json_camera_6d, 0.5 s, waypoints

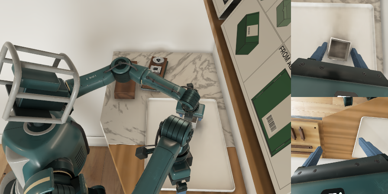R 73 237 861, 0 76 65, -27 -63 73, 110. L 197 83 1356, 14 36 92, 96 19 -22, 71. Base. Camera 986, 0 -76 -65
{"right": {"position": [0.073, 0.237, 0.861], "rotation": [-0.963, 0.173, -0.207, -0.270, -0.627, 0.731], "gripper": 0.110}, "left": {"position": [0.197, 0.083, 1.356], "rotation": [0.259, -0.913, 0.315, 0.955, 0.193, -0.224], "gripper": 0.071}, "base": [0.000, 0.000, 0.000]}

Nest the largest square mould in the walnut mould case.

{"right": {"position": [0.073, 0.237, 0.861], "rotation": [-0.963, 0.173, -0.206, -0.269, -0.627, 0.731], "gripper": 0.110}, "left": {"position": [0.197, 0.084, 1.356], "rotation": [0.259, -0.913, 0.315, 0.955, 0.194, -0.224], "gripper": 0.053}, "base": [0.000, 0.000, 0.000]}
